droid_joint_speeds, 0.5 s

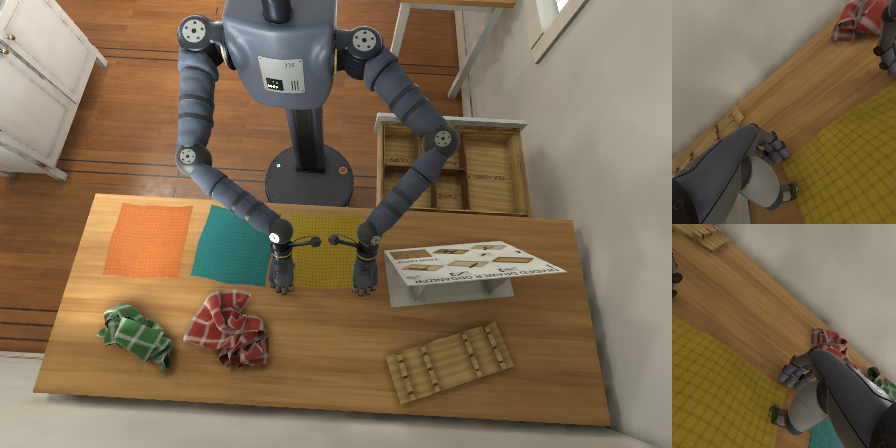R joints 74 3 -94 61 42 -62 71, 659 49 173, 0 0 -100, 100 2 0, 36, tips 15 21 124, 21 72 125, 4 72 125, -12 73 122, -28 75 109. L joints 81 46 -105 84 51 -43 61, 645 270 172, 0 0 -100, -100 -2 0, 36, tips 15 -22 124, 21 -73 125, 4 -73 125, -13 -73 121, -28 -75 109. Torso joints 745. Base. Camera 788 196 1202, -30 -1 -95, -7 100 1

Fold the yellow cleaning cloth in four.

[-0.03, -0.01, -0.01, -0.02, -0.04, 0.03, 0.02, 0.62, 0.000, 0.000, 0.000, 0.000, 0.000, 0.000, 0.000, 0.000, 0.000, 0.000, 0.000, 0.000, 0.000, 0.000, 0.000, -0.04, -0.01, 0.00, -0.01, -0.07, 0.02, 0.05, 0.63, 0.000, 0.000, 0.000, 0.000, 0.000, 0.000, 0.000, 0.000, 0.000, 0.000, 0.000, 0.000, 0.000, 0.000, 0.000, 0.000, 0.000, 0.000, 0.000]
